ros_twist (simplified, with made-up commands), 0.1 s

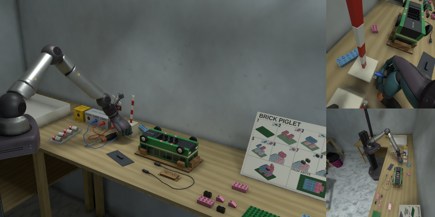R 619 218 30, 19 41 -89, 50 -82 -27, 1, tips 17 35 106, 18 57 108, 6 45 62, -10 43 56, -22 41 51. Base. Camera 28 -1599 943, 38 85 -37, 91 -41 0

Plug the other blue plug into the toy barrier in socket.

twist: {linear: {x: 0.015, y: 0.010, z: 0.001}, angular: {x: 0.00, y: 0.00, z: 0.00}}
gripper: {position: 0.000}
thumb: {thumb_x: 0.000, thumb_y: 0.000, thumb_z: 0.000}
index: {index_x: 0.000, index_y: 0.000, index_z: 0.000}
middle: {middle_x: 0.000, middle_y: 0.000, middle_z: 0.000}
ring: {ring_x: 0.000, ring_y: 0.000, ring_z: 0.000}
little: {little_x: 0.000, little_y: 0.000, little_z: 0.000}
cmd_vel: {linear: {x: 0.000, y: 0.000}, angular: {z: 0.00}}
